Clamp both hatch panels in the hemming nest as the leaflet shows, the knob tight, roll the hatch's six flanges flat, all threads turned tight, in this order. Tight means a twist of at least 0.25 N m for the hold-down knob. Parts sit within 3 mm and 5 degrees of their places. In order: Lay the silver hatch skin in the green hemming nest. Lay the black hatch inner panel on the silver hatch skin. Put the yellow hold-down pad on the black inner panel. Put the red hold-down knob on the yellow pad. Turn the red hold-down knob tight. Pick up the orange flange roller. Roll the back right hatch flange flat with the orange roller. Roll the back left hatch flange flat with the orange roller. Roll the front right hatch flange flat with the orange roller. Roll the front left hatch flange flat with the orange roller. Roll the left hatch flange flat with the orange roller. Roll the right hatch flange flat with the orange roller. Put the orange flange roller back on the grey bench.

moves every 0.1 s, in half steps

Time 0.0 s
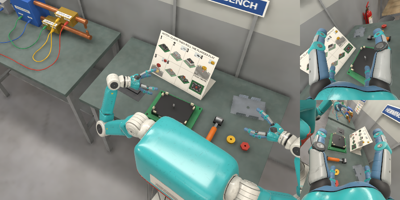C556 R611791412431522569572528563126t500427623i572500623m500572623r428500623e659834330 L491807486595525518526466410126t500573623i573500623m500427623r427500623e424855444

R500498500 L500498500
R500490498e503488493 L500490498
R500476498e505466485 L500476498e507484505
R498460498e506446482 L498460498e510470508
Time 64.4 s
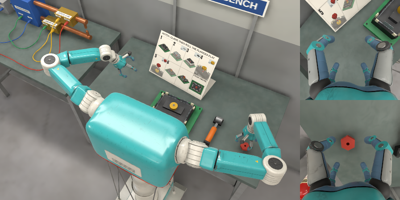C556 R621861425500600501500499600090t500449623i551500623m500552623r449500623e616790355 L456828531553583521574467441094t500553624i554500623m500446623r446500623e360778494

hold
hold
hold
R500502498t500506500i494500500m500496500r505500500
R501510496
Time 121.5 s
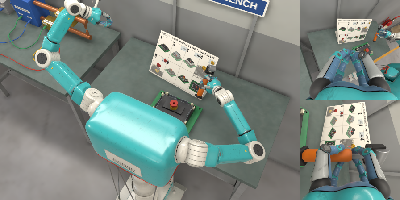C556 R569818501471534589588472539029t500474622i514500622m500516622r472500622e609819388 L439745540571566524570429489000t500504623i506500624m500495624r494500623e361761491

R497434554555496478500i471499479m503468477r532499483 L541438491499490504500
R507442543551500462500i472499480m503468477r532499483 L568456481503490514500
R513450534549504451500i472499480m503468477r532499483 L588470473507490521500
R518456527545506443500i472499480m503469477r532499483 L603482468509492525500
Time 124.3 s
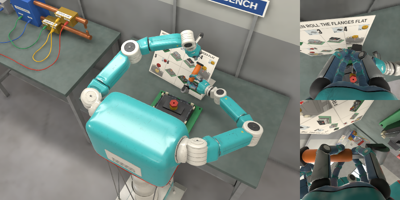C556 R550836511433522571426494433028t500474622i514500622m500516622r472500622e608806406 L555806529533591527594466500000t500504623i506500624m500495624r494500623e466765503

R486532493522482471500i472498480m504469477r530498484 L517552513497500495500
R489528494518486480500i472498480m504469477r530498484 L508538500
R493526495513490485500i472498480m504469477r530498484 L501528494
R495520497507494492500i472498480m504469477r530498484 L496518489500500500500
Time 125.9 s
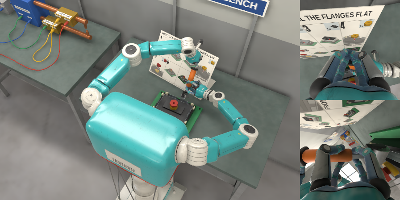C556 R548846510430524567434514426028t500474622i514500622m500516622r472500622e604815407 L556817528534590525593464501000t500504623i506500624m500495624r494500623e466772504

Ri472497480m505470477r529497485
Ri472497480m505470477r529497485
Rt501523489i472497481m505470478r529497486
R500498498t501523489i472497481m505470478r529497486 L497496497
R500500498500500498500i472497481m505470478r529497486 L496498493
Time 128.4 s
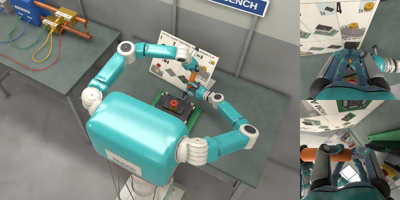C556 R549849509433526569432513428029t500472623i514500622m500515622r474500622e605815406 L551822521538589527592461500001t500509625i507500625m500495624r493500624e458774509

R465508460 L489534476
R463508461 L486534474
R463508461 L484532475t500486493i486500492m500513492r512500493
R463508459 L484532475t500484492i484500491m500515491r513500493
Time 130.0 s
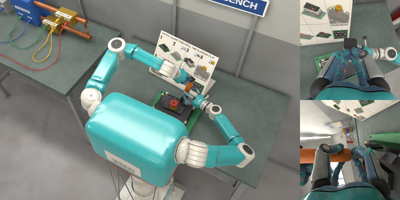C556 R543847495431508572446560441030t500471623i514500622m500514622r475500621e601832390 L539815493555579528582443496005t500512627i505500624m500493625r494500623e447771514

R498534470524494480500 L474524456499502496500
R501534475519496482500 L479526468500502498500
R504534481513496483500 L485526477498500500500
R505534487507498486500 L489524488
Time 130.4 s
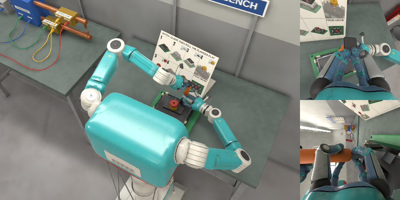C556 R541848492430504571452571449030t500471623i514500622m500515623r475500621e597838386 L536816486560575528579439495005t500512627i505500624m500493625r494500623e446773515

R508532490502498491500 L495522497499500504500
hold
R509530494498500492500
hold
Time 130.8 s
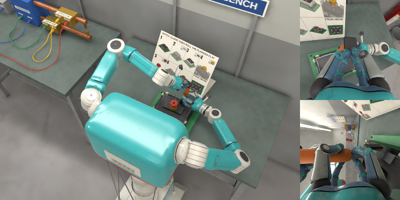C556 R541848492429502570453573450030t500471623i514500622m500515623r475500621e596839386 L535817485561575527578438494005t500512627i504500624m500493625r494500623e446773515

hold
hold
hold
R509532494 L500524508
R509534494 L500530508
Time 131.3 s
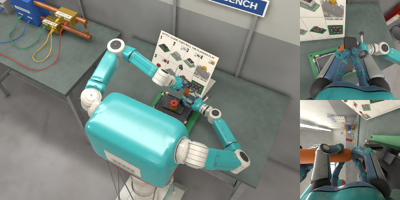C556 R541848492429502570453573450030t500471623i514500622m500515623r475500621e596839386 L535817485561574527578438494005t500512627i505500624m500493625r494500623e446773515

R509534496 L498530509
Rr528500485 L498530511
hold
R509532496
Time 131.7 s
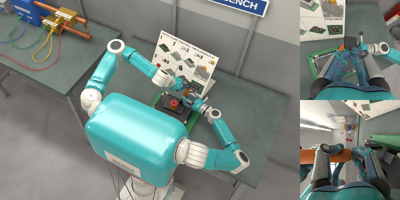C556 R541848492429502570453573450030t500471623i514500622m500515623r475500621e596840386 L535817484562574527578437494006t500513627i505500624m500493625r494500623e446774515

hold
hold
R509526496 L499514513
R509518496 L499498513
R511506496 L500476510498496511500e503470495
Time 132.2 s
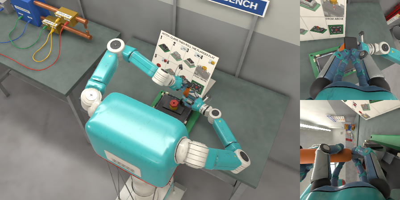C556 R541848492429503570453573450030t500472623i514500622m500515623r475500621e596839386 L535816485560576527579439495002t500508625i505500624m500493625r494500623e446773515

R509492496497500495500 L500456510e502456491
R503476503496500501500 L506444517500498508500t500489494i488500493m500515492r510500495e497460495
R492462518491500508500 L507448531498498511500t500488493i487500492m500516491r511500494
R481464537483502516500 L509460560499498513500t500487493i485500491m500517490r512500493
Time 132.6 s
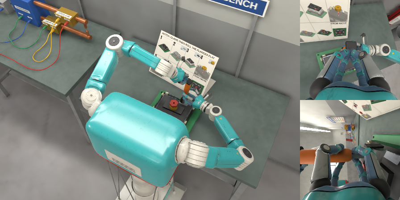C556 R541843494429504570450568446029t500472623i514500622m500514622r475500621e599835388 L536806491553580527584445497001t500507625i505500624m500493625r494500623e445765514

R478478552474502520500 L511476588499500513500t500486492i484500490m500519489r514500492
R473494565462502524500 L511498616497500513500i483500489m500520488r515500491
R467506575453504527500 L505520636497498515500t500485491i482500488m500521487r516500490
R466516571450506523500 L498536631499498515500t500484490i480500487m500522485r517500489
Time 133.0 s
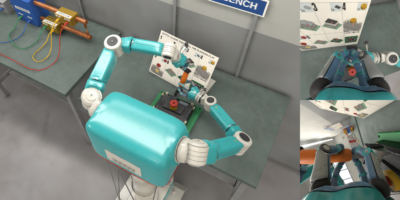C556 R535844510430512570438538431029t500472623i514500622m500514622r475500621e599827404 L538809518544586526589454499000t500507625i505500624m500493625r495500623e443767515

R472518559454506516500 L495540611499498513500t500483489i479500486m500523484r518500488
R480518539465506510500 L494536577499498513500t500482489i478500485m500524483r519500487
R484516522475506505500 L492530547500500510500t500482488i477500484m500525482r520500486
R486514503486504503500 L491528514501500506500t500481488i476500483m500526481r521500485
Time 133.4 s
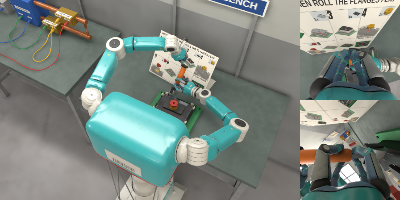C556 R531849518431523569433516428029t500472623i514500622m500514622r475500621e596818417 L536817533537590525592462500000t500507624i505500624m500494625r495500622e444772516

R490512492 L490526492501500504500t500480487i475500482m500528480r522500484
R491514486 L490522482t500479486i474500480m500529479r523500483
R488518482498498498500 L490518480i473500479m500530477r524500482
R486520481 L490520482t500478485i472500478m500530477r525500481
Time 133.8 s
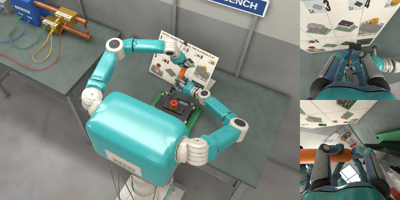C556 R531850518433523570431515429029t500472623i514500622m500514622r475500621e596818418 L535822530536590525593463499000t500507624i505500624m500494625r495500622e443774516

L491518486m500531475r525500480
R485518479 L493512487m500530476r525500481
Lt500477484i471500477m500531475r526500480
Lt500476483i470500475m500532473r527500478
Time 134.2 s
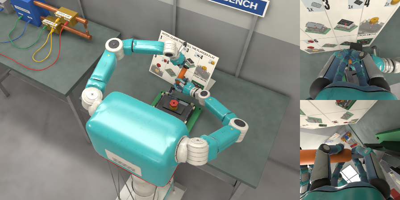C556 R531850518433523571430515430029t500472623i514500622m500515622r475500621e595819418 L535822530537589526592462499000t500507625i505500624m500494625r495500622e442774517

Lt500475482i469500474m500533472r528500477
Li468500473m500534471
hold
hold
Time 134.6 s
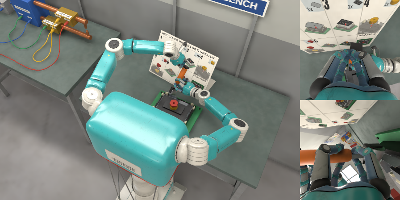C556 R531850518433523571431515430029t500472623i514500622m500514622r475500621e595819417 L535822530538589526592461499000t500507625i505500624m500494625r496500622e442774517

hold
R488516480 L492508491
R490512480 L495504495
R490508484 L496498499
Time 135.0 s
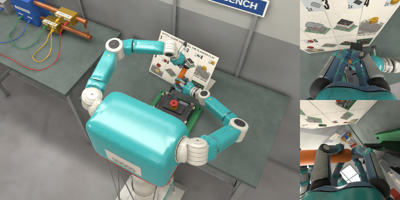C556 R531850518433523570431515429029t500472623i514500622m500515622r475500621e596818418 L535822530537589525592462499000t500507624i504500623m500494625r495500622e442774516

R493504487 L499492504
R494498491 L504482507t500478485i472500478m500531476r525500481
R497492497 L506474511t500480486i474500480m500529478r523500483
R500488500 L506474511t500480487i475500481m500528479r522500484
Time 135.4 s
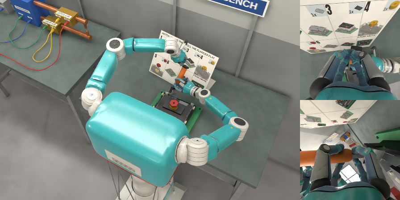C556 R531849518432524569432515428029t500472623i514500622m500515622r475500621e596817419 L536819532536590525593463499000t500507624i504500623m500494625r495500622e444773516

R502486502 L506478509t500478485i472500478m500530476r525500481
R505486503 L503484505t500477484i471500476m500532474r526500479
R502490502 L503488503t500476483i470500475m500533473r527500478
Lt500476482i469500474m500534472r528500477
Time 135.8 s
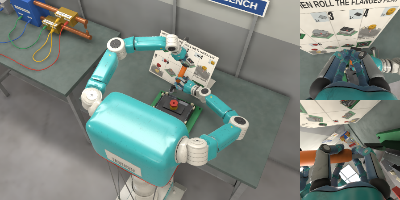C556 R532848519432525569433515428029t500472623i514500622m500514622r475500621e596815419 L537817534536590525593463499000t500506624i504500623m500494625r495500622e445772515

Lt500475482i469500473m500534471
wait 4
L498498498
R500494498
hold
R500494498500500502500
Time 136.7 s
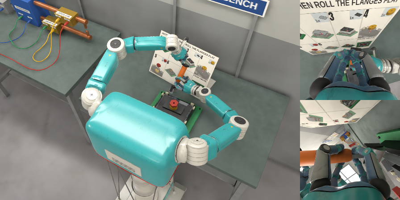C556 R532847519432524569433515428029t500472623i514500622m500514622r475500621e596815419 L537816534536590525593463499000t500506624i504500623m500494625r495500622e445772515

hold
R499496496500498500500
R497496497497496497500 L497500497
R499498496494494493500 L497504497
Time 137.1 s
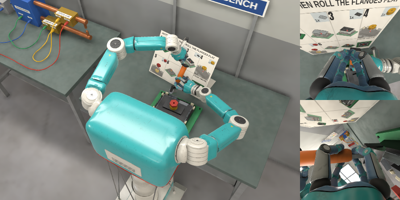C556 R531848519430526567434515426029t500472623i514500622m500514622r475500621e596815420 L537817534536590525593463499000t500506624i504500623m500494625r495500622e445772515

R499500494492490491500 L498508498500498500500
R498502492490488490500 L498510498
R496506491490490490500 L497514497
R496508489492492493500 L497516495502500500500
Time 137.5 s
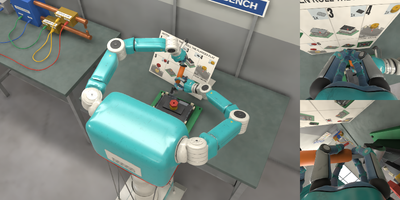C556 R531849518428534561440514421029t500472623i514500622m500514622r475500621e596808423 L537820534536590525593463500000t500506624i504500623m500494625r495500622e445773515

R493514485495494497500 L494518491
R492518481 L494516489
R490520480 L493518485
R489520478 L490524482498500502500
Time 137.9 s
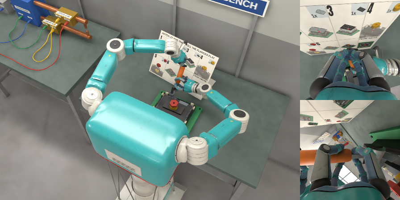C556 R531849518428535560441514420029t500472623i514500622m500514622r475500621e596807424 L536822534537589527592461500000t500506624i504500623m500494625r496500622e444774516

L489528476
L488534474r527500477
L488536472
L488538472i468500473
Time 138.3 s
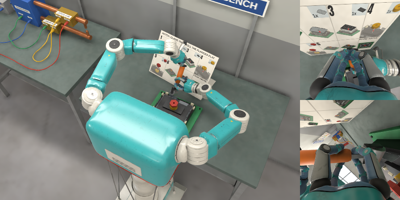C556 R531849518428535560441514420029t500472623i514500622m500514622r475500621e596807424 L536822534538588528592460500000t500506624i505500623m500495624r496500622e443775516

hold
hold
R486518474 L491530475
R482516471 L493526479
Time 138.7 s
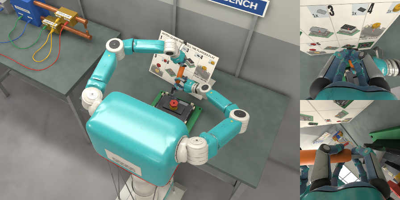C556 R531849518428535560441514421029t500472623i514500622m500514622r475500621e596807424 L536822534538588528592461500000t500506624i505500624m500495624r496500622e443774516

R476514466 L493528477
R469512462 L488534474
R467510460498492498500 L486534472
R463512463 L488534472
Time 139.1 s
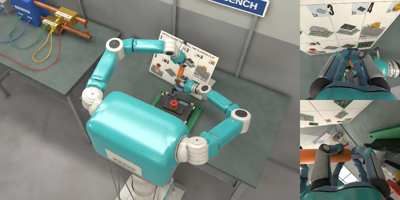C556 R531849517429536561440515421029t500471623i515500622m500513621r476500621e597806423 L535822533538589528592461500000t500506624i505500624m500494624r497500622e442774516

R463512463 L488536472
R463512463 L487536470
R466512464502490500500 L485530468
R467510468508488498500 L480522465498502500500
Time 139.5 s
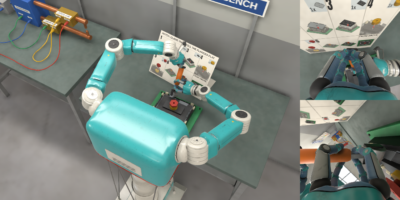C556 R530850515428535560441515420029t500471623i515500622m500513621r476500621e598807422 L534823531537589527592461501000t500506624i505500624m500494624r497500622e442774517

R467510470518484496500 L473512459500502498500
R465512473526478496500 L465504450499504494500
R468516474532474495500 L461502441498504492500
R468520474533474493500 L457504434498502492500
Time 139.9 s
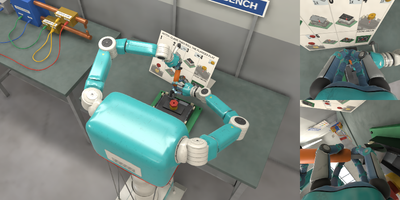C556 R526849512421526556453533418029t500471623i515500622m500513621r476500621e596816419 L527818524543585529589455499000t500506624i505500624m500495624r496500622e433773519

R470524476535474490500 L456510430496502491500
R473526477536474488500 L454516430496504491500e458502505
R473530477534472487500 L454526430496504491500e460508504
R473530481532474487500 L457534434494504493500
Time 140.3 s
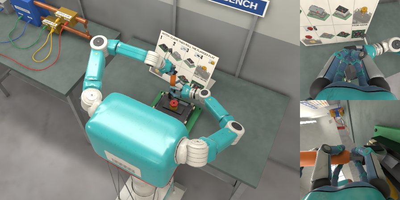C556 R522849508413519546472557423026t500476622i514500620m500515622r475500621e592824418 L518815511552579530584446496000t500506624i505500624m500496623r495500622e423771520

R478530484530476485500i470500479 L461544441494504493500m500532473
R483530489526478486500 L466552448495502495500
R497524495524482489500t500508496i478500484m500477483r517500490 L475548458495502497500
R502526500519488492500 L483552469494502499500m500531474
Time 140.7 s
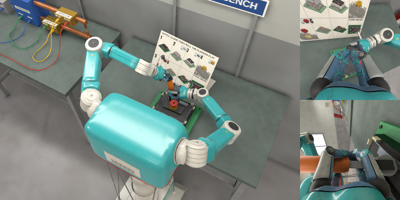C556 R517850503408520534490571431001t500491615i504500617m500505618r490500615e589826420 L511816501559575531580440494000t500506624i505500624m500497623r495500622e417773520

R506528509513494495500t500507498m500476483r516500491 L490552484
R507526515510498498500t500507497i476500482m500475481r516500491 L498550492
R512526516t500508496 Lt500476482i467500472
Rt500509495i475500480m500474479r517500490
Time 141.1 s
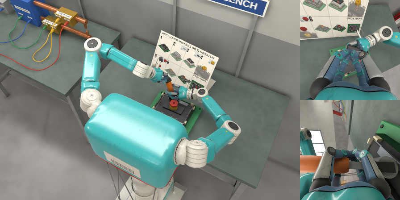C556 R516850503408522533493574433001t500491616i504500619m500505620r491500616e588826420 L510816500560574531579438494000t500506624i506500624m500497622r495500621e415774520

Ri474500479m500473478
Rt500509495
Rm500472478r517500490
Rt500510494i473500478m500472477r517500489
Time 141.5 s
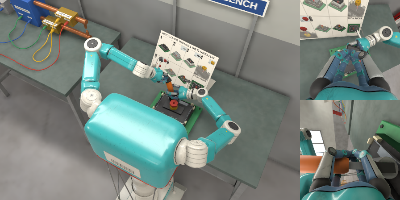C556 R516850503408522533493574433000t500492617i503500620m500505621r491500616e588826420 L510816500560574531579438494000t500506624i506500624m500497622r495500621e415774520

Rr518500489
Rm500471476 L506546501
R514520517t500510494i472500477 L506540501
R514516517m500470475r518500488 L509530502
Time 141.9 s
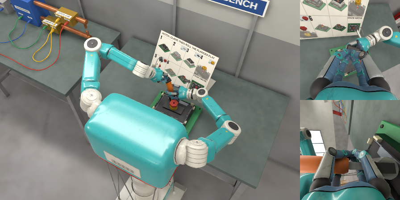C556 R516850503408522533494574433000t500492617i503500621m500506622r492500617e589826420 L509816500560574530579439494000t500506624i505500624m500497623r495500621e415774520

R514506517i472500476 L509514502
R514496517t500511493m500469474 L506494501
R514482516r519500488 L506470499
R510470506 L504446499m500532473e501458494
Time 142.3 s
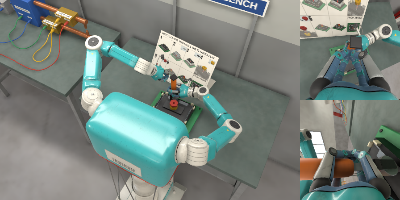C556 R518848506408521534492574434000t500493617i503500621m500506622r493500617e589825420 L511812500558577528581441496000t500506624i505500624m500495624r495500622e416772520

R499464496i472500475 L499430496m500533472
R497466495t500511493i471500475r518500487 L497430495
R500470498m500468473 L498442498
R500480500 L500468502
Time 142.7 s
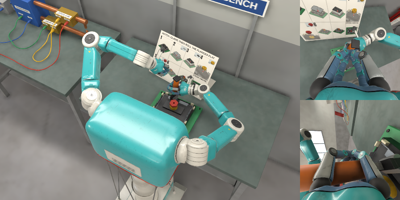C556 R517841505408520534492575434000t500493617i502500621m500506622r493500617e591822420 L510799500558577528581441495000t500506624i505500624m500495624r495500622e415763518

hold
R500496498m500467473 L499496496
hold
R500496498 L500498498
Rt500512492m500467472r519500486
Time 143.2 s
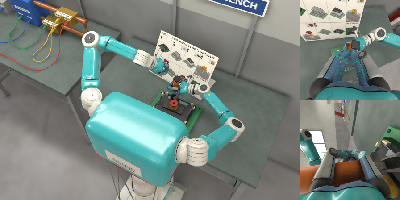C556 R518841505408520534492575434000t500493618i503500621m500506623r493500617e591821420 L511799500558577528581441495000t500506624i505500624m500495624r495500622e416762518

Ri470500474
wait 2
L500498500498498500500t500478484i470500474m500531474r527500479
L504500499495496503500t500495494i488500489m500513489r509500492
L508502498491492506500t500522501i519500500m500481500r479500502
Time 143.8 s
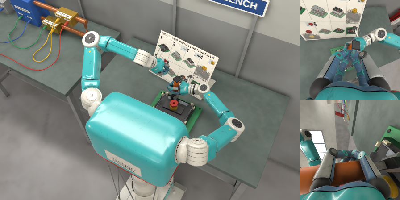C556 R517841505408520534492575434000t500493618i502500622m500506623r494500618e591821420 L511799500557577528581441497000t500506624i505500624m500495624r495500622e416762518

L512504497487490507500t500536500i537500500m500464500r466500502
L514506499484486510500t500533500m500467500
L516508499482484510500t500521499i527500500m500473500r474500501
L518508498480482510500t500508499m500486499
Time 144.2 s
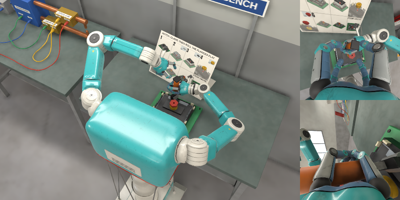C556 R517841505408520534492575434000t500493618i502500622m500506623r494500618e591821420 L514802500549584523585448512064t500541624i538500624m500463624r464500624e423762518

L518508498480482512500r492500499
L518508498483482514500
L518508498484482514500
L518508498484480512500
